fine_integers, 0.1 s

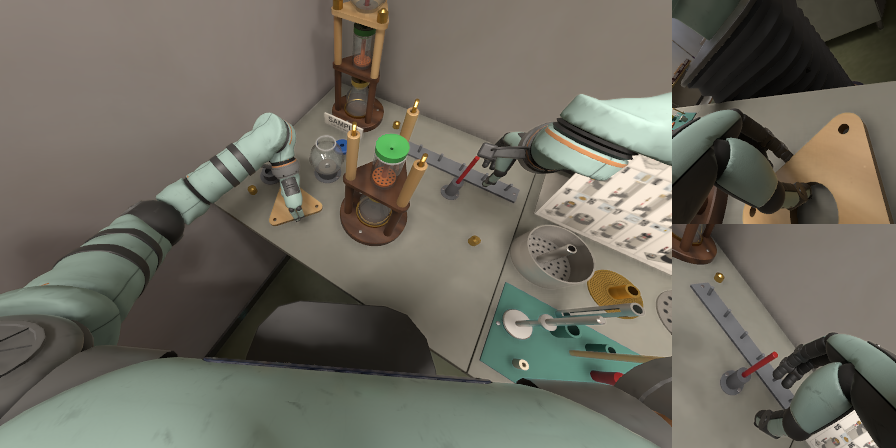R 435 -268 972, 0 0 -100, 94 -34 0, 33, tips 13 16 104, 20 62 105, 5 62 105. L 420 134 793, -1 0 -100, 90 44 -1, 13, tips 13 -20 104, 14 -55 106, 5 -37 60. Base. Head 4 55. Camera 141 4 1321, 43 4 -90, 7 -100 -1
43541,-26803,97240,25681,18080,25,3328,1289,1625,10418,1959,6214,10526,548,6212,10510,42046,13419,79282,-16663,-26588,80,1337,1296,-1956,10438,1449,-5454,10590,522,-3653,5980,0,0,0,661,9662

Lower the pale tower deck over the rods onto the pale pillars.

43533,-26792,97252,25681,18079,27,3389,1304,1614,10420,1941,6252,10519,543,6298,10502,42150,13378,80436,-16669,-26592,70,53,1472,-4059,9868,1614,-3263,9782,522,-3653,5680,-4,-18,5,661,9662
